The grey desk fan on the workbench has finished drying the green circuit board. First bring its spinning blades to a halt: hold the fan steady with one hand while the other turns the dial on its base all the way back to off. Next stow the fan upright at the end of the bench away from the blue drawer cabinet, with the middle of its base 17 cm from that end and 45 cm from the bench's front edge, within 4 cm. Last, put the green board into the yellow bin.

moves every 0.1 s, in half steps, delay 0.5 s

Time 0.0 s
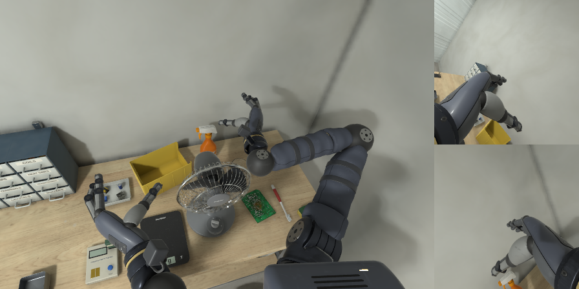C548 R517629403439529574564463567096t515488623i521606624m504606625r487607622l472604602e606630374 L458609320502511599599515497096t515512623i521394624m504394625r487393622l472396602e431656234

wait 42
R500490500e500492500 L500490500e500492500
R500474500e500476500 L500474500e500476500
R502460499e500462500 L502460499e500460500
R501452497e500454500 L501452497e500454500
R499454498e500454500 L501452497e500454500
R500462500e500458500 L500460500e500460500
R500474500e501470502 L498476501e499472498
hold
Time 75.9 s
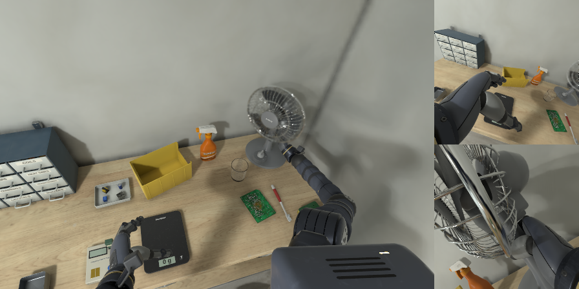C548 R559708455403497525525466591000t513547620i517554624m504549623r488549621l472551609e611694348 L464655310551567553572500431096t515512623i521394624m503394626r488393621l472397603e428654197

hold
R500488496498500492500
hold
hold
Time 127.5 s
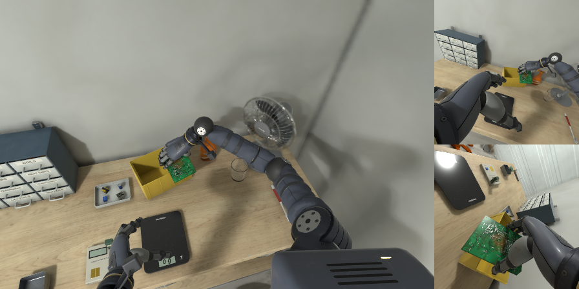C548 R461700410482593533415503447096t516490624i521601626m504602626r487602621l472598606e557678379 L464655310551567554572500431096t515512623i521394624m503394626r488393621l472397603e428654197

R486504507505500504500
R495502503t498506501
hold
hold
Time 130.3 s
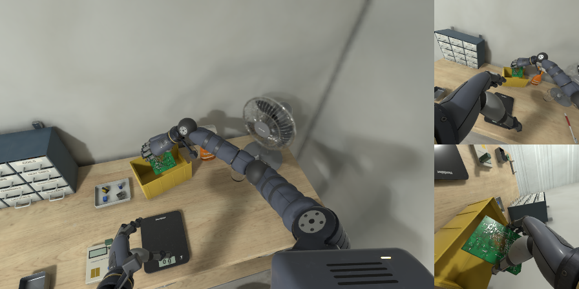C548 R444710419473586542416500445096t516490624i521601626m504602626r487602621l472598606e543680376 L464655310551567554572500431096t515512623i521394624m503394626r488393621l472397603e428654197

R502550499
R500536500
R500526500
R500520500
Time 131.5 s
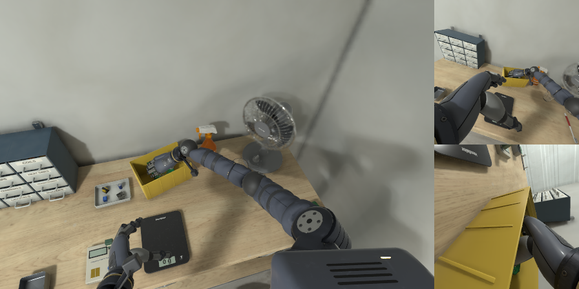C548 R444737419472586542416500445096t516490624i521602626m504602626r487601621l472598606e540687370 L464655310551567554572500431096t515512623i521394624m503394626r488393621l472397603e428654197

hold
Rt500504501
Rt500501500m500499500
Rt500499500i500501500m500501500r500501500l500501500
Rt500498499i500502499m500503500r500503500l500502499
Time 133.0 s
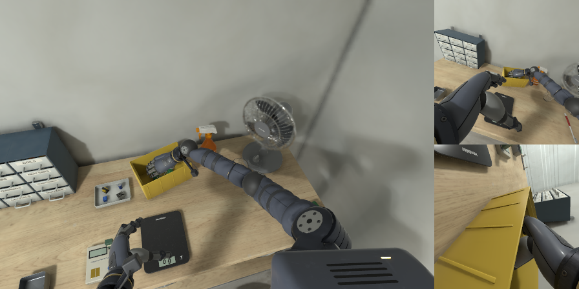C548 R444737419472586542416500445096t516488623i521605624m504606626r487607621l473601604e540687370 L464655310551567554572500431096t515512623i521394624m503394626r488393621l472397603e428654197

hold
hold
hold
hold
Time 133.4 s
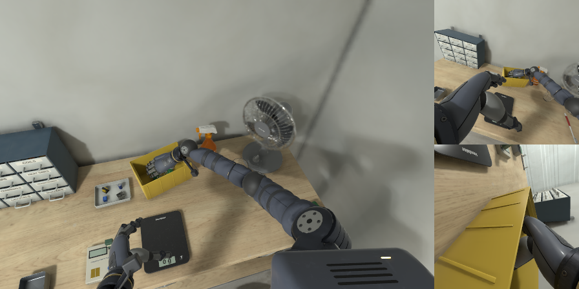C548 R444737419472586542416500445096t515488623i521606624m504606626r488607621l472605602e540687370 L464655310551567554572500431096t515512623i521394624m503394626r488393621l472397603e428654197

hold
R500498500
R500496500
R500490500
R500478500
R500450500e506492508
R500424500
R502410499
R504410495
R517416485
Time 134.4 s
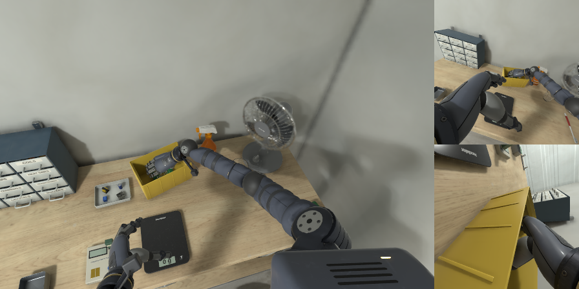C548 R444736419472586542416500445096t515488623i521606624m504606626r488607621l472605602e541687370 L464655310551567554572500431096t515512623i521394624m503394626r488393621l472397603e428654197

R532424470
R551440454
R564456440
R565468438
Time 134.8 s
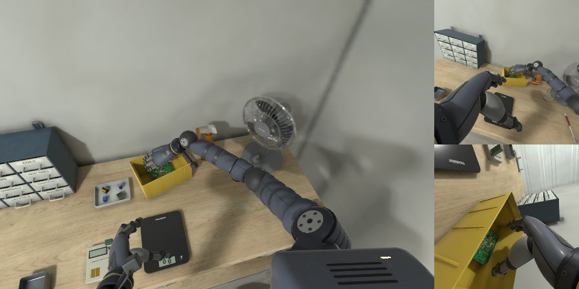C548 R444719419472586543416500445096t515488623i521606624m504606626r488607621l472605602e543682374 L464655310551567554572500431096t515512623i521394624m503394626r488393621l472397603e428654197

R558472446
R539480462
R522490477
R508498489
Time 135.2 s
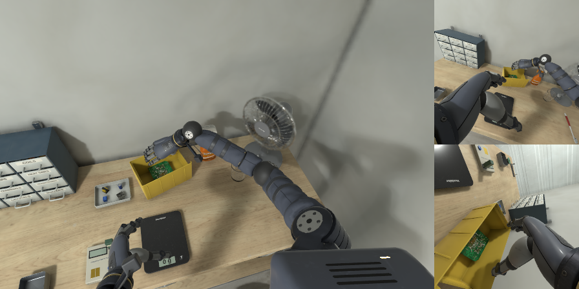C548 R453704411472586543416500445096t515488623i521606624m504606626r488607621l472605602e557681378 L464655310552567554572500431096t515512623i521394624m503394626r488393621l472397603e428654197

R503500496
hold
hold
hold
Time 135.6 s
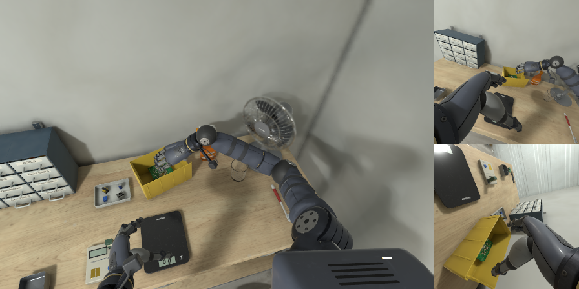C548 R464698401472586543416500445096t515488623i521606624m504606626r488607621l472605602e568680379 L464655309551567554572500431096t515512623i521394624m503394626r488393621l472397603e428654197

hold
hold
hold
hold
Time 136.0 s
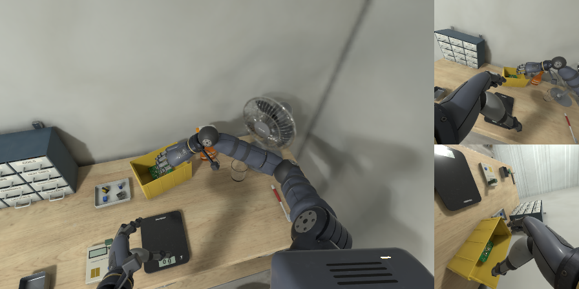C548 R464698400472586542416500445096t515488623i521606624m504606626r488607621l472605602e569680379 L464655310551567554572500431096t515512623i521394624m503394626r488393621l472397603e428654197

hold
hold
hold
hold
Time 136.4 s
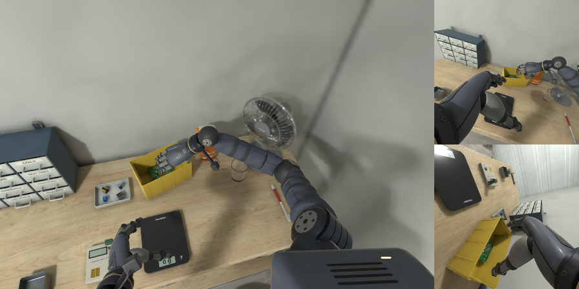C548 R464698400472586542416500445096t515488623i521606624m504606626r488607621l472605602e569680379 L464655310551567554572500431096t515512623i521394624m503394626r488393621l472397603e428654197

hold
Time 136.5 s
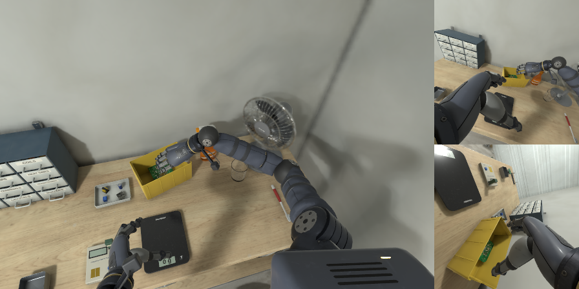C548 R464698400472586542416500445096t515488623i521606624m504606626r488607621l472605602e569680379 L464655310551567554572500431096t515512623i521394624m503394626r488393621l472397603e428654197

hold
hold
hold
hold
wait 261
done
